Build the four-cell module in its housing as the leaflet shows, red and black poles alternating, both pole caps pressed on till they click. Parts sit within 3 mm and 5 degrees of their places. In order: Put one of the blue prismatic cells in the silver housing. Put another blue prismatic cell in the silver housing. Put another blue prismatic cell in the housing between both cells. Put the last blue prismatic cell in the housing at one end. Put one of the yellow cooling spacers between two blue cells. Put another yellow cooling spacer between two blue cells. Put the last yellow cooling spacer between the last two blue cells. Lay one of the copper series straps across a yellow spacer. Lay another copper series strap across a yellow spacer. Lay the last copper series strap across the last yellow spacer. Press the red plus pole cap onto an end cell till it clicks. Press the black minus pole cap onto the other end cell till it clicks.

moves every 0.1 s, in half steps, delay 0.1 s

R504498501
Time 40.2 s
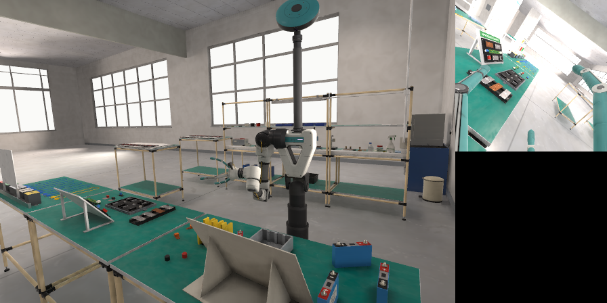C509 R470590625411507546545490589175t500404700i583548700m417548700e556638660

R504492501e515496496
R504482501e543488485
R504464501e567470474
R504448501e576454466
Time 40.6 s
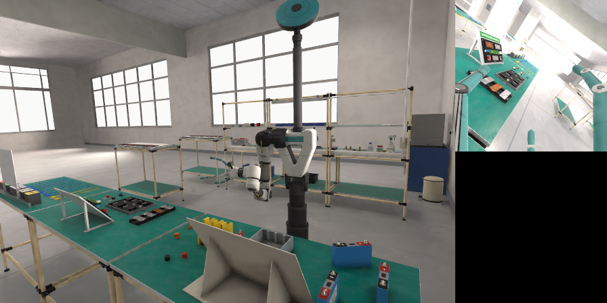C509 R470588625411507546545490589175t500404700i583548700m417548700e561636658

R504432501e571444461
R502432500e558440465
R502432500e547440471
R502440500e539440482
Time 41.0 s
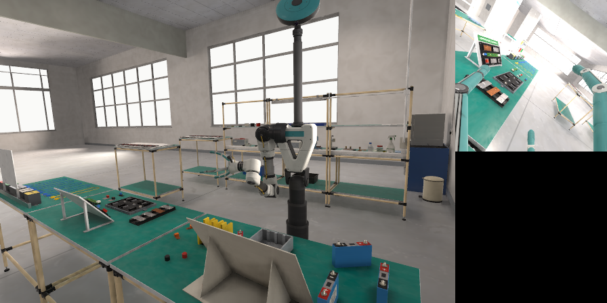C509 R470577625411508546545490589175t500404700i583548700m417548700e572627651

R504440501e535440485
R504442501e534440487
R504444501e535438485
R504446501e537438486
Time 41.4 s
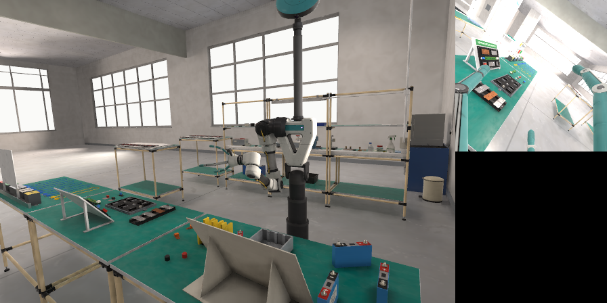C509 R470568625411507546545490589175t500404700i583548700m417548700e577617648

R504452501e538438490
R504466501e536448490
Re528468492
R502492500
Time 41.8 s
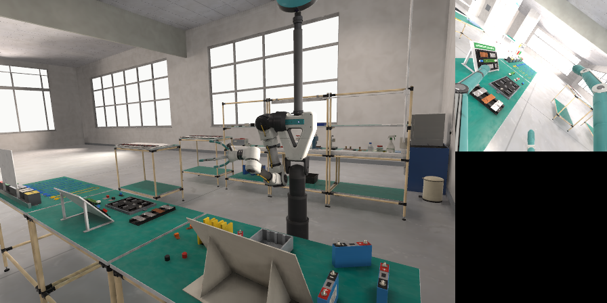C509 R470562625411507546545490589175t500404700i583548700m417548700e583608646

hold
hold
hold
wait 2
R505496497
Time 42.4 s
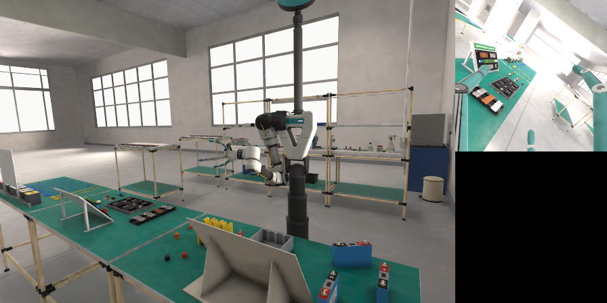C509 R470562625411507546545490589175t500404700i583548700m417548700e584608646

R504492490500498502500
R502484478498494502500
R502474466497490504500e480502485
R500464449495488503500e472504475
R502454436495484505500e462504470
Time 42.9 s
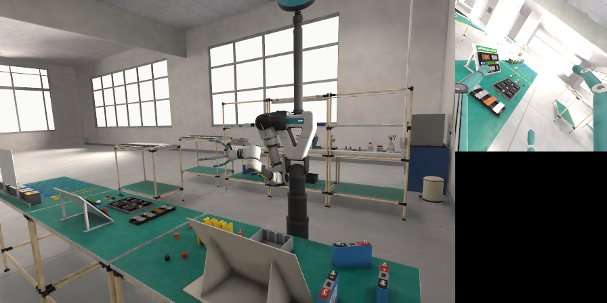C509 R470560621410507543542491590175t500404700i583548700m417548700e582608644

R502442423495480507500e455502462
R506430412494476509500e450502457
R512416403494472511500e441498450
R517404393496470513500e436496443
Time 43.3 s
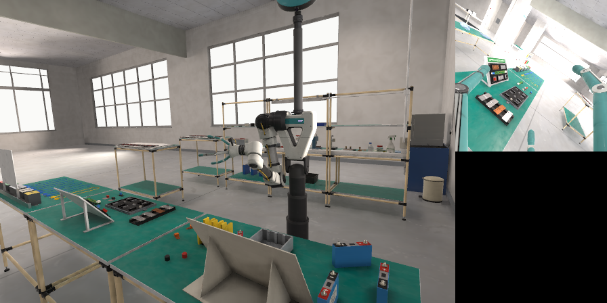C509 R469551608406504533532495594175t500404700i583548700m417548700e574608637

R527390387497468518500e429492438
R535376384499466520500e422486433
R548364382500464524500e417480428
R561352384501462529500e411474425
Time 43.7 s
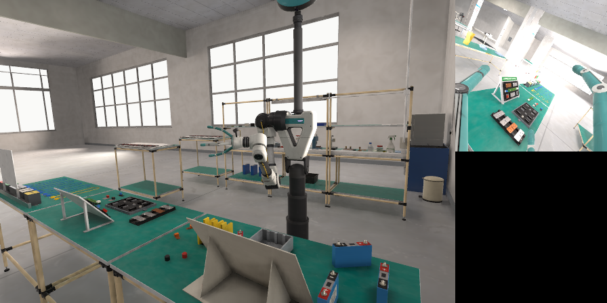C509 R473533589401496516516499599175t500404700i583548700m417548700e563606625

R577344387503460533500e407468422
R593336391506460537500e401458421
R607332400509462544500e399448421
R622330408512466549500e395438422
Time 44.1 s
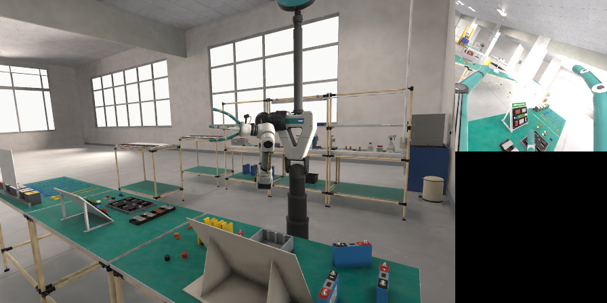C509 R484507569402479494495498600175t500404700i583548700m417548700e548600612

R637336419516468553500e395428422
R651342429517472557500e393418426
R664354440518476564500e394410430
R672366451519482568500e395400434
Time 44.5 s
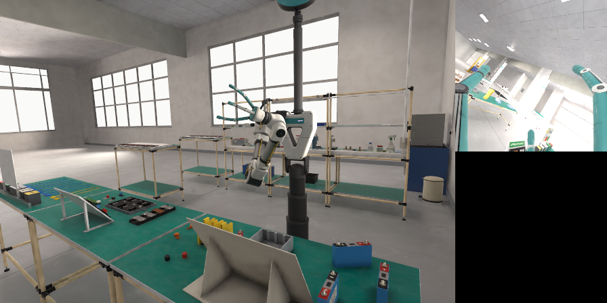C509 R507479554415454476480486597175t500404700i583548700m417548700e532588599

R677384460521488570500e396392441
R679402468523494573500e399382447
R678422474522500575500e402374456
R672442477522506577500e405368464
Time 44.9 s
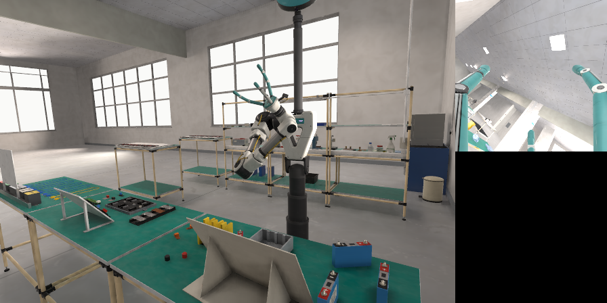C509 R536459546439429464483467593175t500404700i583548700m417548700e517569589

R661460480520512576500e407362473
R649478480520518576500e416360480
R635494479518524576500e420360491
R619508479516528576500e429358501
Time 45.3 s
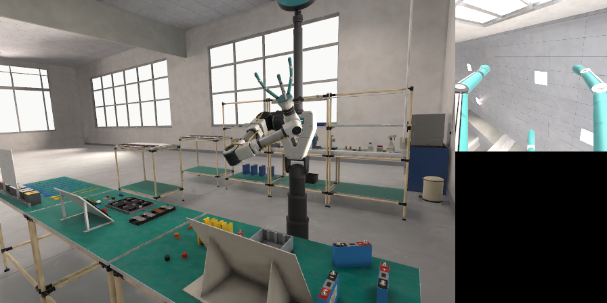C509 R563452542470414458507455589175t500404700i583548700m417548700e504547584

R599518478514532573500e436356510
R579524474511536569500e441362517
R561528473509538566500e449366524
R543530471508540562500e455368529
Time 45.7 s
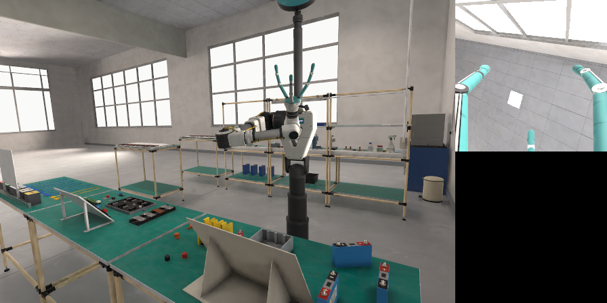C509 R581455538497411455540457581175t500404700i583548700m417548700e495525585

R527530470506542560500e457374538
R513528470505542556500e465384541
R501524470504542551500e471390544
R490524472502540547500e478396545
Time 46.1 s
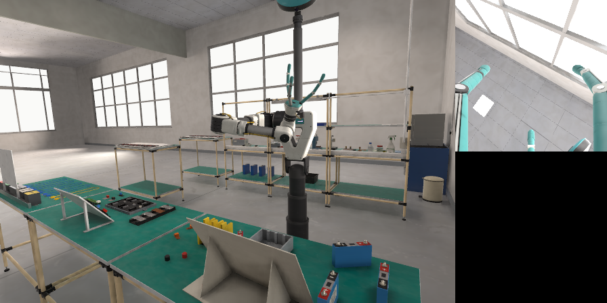C509 R586460533515414451569473567175t500404700i583548700m417548700e490506590

R482520473501540543500e478408547
R476514476500538538500e482416548
R471508479500536535500e486428546
R471506481499532530500e489434543
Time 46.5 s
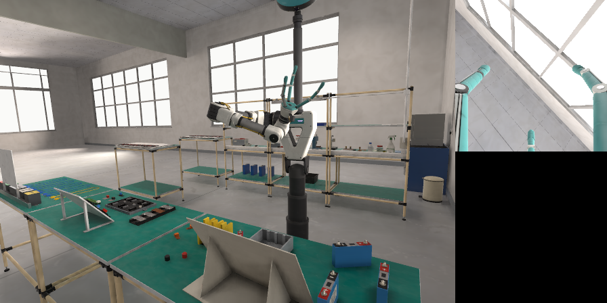C509 R583464528523419446587492549175t500404700i583548700m417548700e487492597

R472502485500528526500e491444541
R474502488498524522500e492452537
R477500490499520516500e493464531
R483498493500516514500e498470526
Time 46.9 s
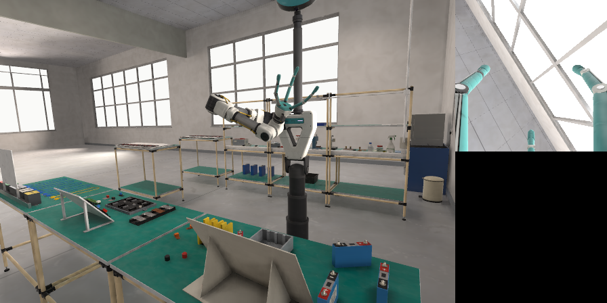C509 R578465525526422443593505535175t500404700i583548700m417548700e487483602

R489498494498512510500
R494498497499508506500
hold
hold
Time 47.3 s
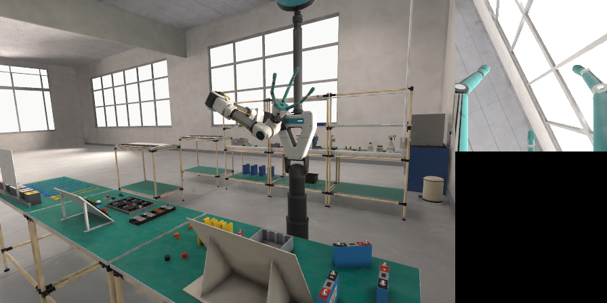C509 R575465524526423442595510529175t500404700i583548700m417548700e486481604

R504498501
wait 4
R508498501
R510496502
hold
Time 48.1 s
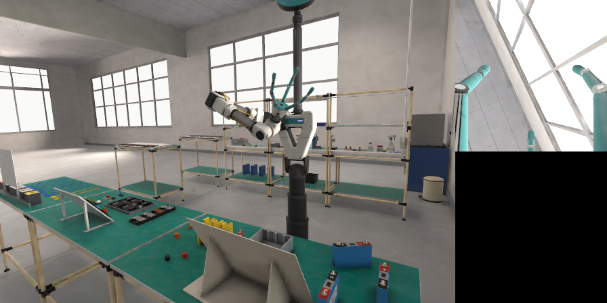C509 R575465524526423442595510529175t500404700i583548700m417548700e487481604

hold
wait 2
R506500501500500502500
R512500500499500504500
R520504499501500508500e495506503
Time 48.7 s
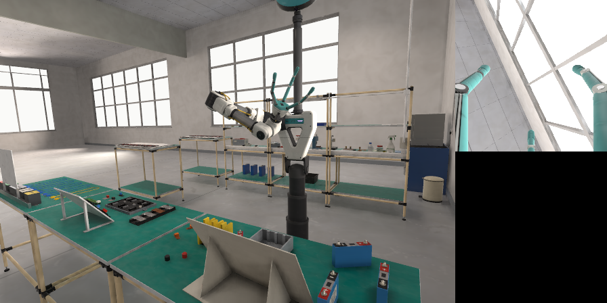C509 R576465524526423442595511529175t500404700i583548700m417548700e487481604

R533506499500500512500e494512501
R543510499501500518500e494522499
R555512499498500524500e492524497
R567518501497500530500e488532496
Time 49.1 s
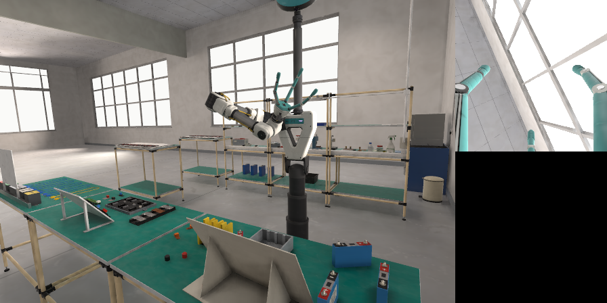C509 R582466524533426441594519529175t500404700i583548700m417548700e486483603

R577522500496500536500e489540494
R585528504493500541500e485548495
R588532506490502547500e487550496
R592538509485502554500e488554496
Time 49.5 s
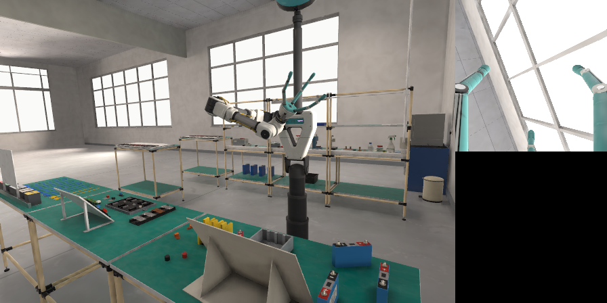C509 R595471524547432443588539527175t500404700i583548700m417548700e485490601

R592542509480504560500e484558499
R590548507476508563500e484566497
R584554506473512567500e486566500
R577562500468514572500e490574500
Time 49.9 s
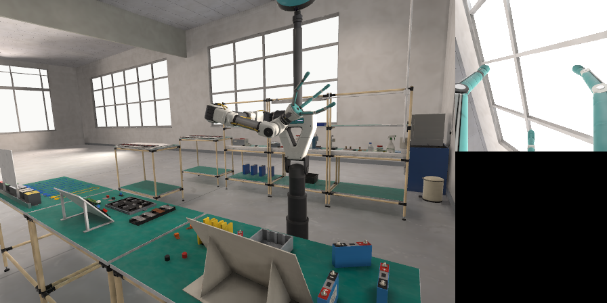C509 R610479526565445448571568517175t500404700i583548700m417548700e484501599

R566568494463516575500e487574506
R553576484461520579500e489576504
R538584476461522581500
R526592466460524583500
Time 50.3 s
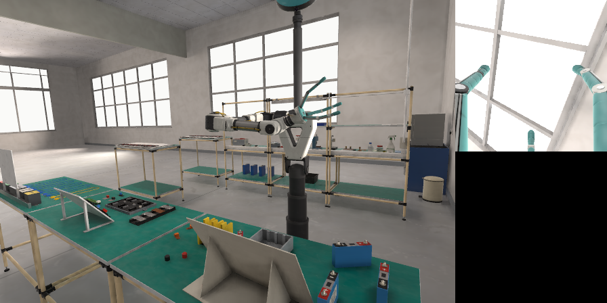C509 R620492524579465450537593494175t500404700i583548700m417548700e483513598

R513598460462524585500
R501608456466522586500
R489614454470522586500
R479620456476520587500
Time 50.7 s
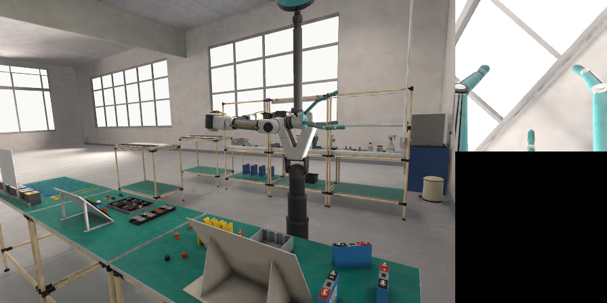C509 R620511516582493444490596473175t500404700i583548700m417548700e483506599

R472622461482518586500e565274498
R465620466488518585500e610240498
R452616470492518584500e642250499
R441610474497518581500e664286502
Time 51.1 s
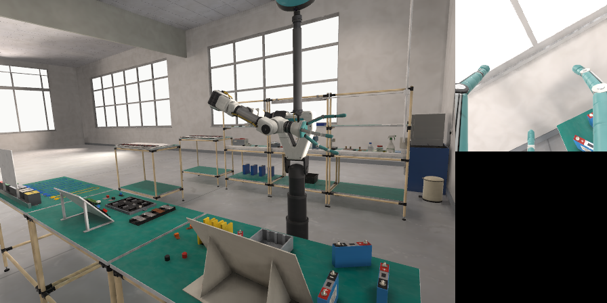C509 R615533510573524436447578468175t500404700i583548700m417548700e498470597

R431600479500518577500e665328507
R424588484503518571500e635380508
R421576489503518567500e612414508
R416564494506518562500e598434510
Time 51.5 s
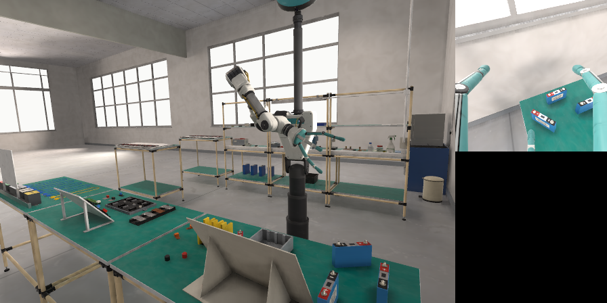C509 R602550506552550430417550474175t500404700i583548700m417548700e520448597

R415554498507518558500e576450508
R419546501508518552500e531476507
R424538504508518548500e499496506
R426530506509516542500e483504507
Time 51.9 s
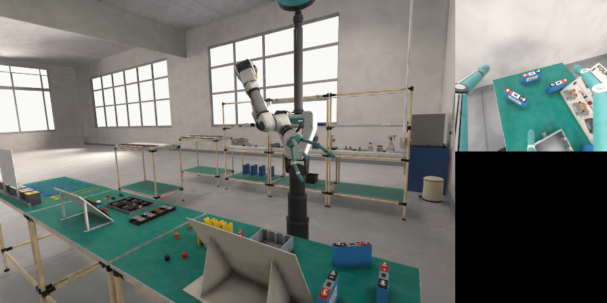C509 R587559506528564429404524484175t500404700i583548700m417548700e528442599

R432524509508514536500e493500507
R442518511507512532500e517486507
R454512511506512525500e512492504
R464508510505510521500e504496503
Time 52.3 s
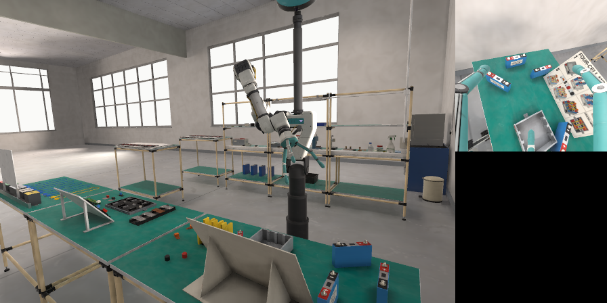C509 R575563508511571431401507492175t500404700i583548700m417548700e528441600

R472506508506508515500e486506502
R481504505502506511500e468516499
Re448530496
R499500504e430544495
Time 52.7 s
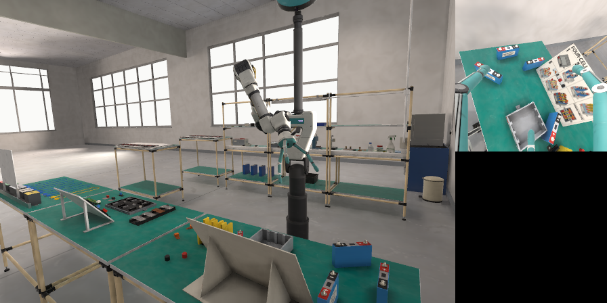C509 R570565509504573432400501495175t500404700i583548700m417548700e525443600

Re415556496
Re404574494
Re392596493
Re382622493
